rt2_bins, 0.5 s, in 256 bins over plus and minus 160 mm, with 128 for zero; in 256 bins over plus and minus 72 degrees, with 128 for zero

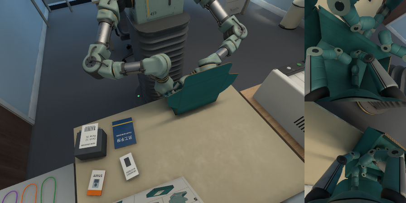R 460 -120 64, 0 15 -99, 1 99 15, 13, tips 0 6 144, 16 9 108, -17 9 108. L 458 -80 34, 0 -73 -68, -47 -60 64, 14, tips 0 -7 142, 16 -9 108, -17 -9 108. Base. Camera 906 -321 704, -57 15 -81, 35 93 -7

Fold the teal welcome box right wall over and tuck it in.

0 129 129 128 128 128 128 232 128 122 132 128 128 128 128 128 128 128 114 132 128 128 128 249 128 130 129 128 128 128 128 128 128 128 128 128
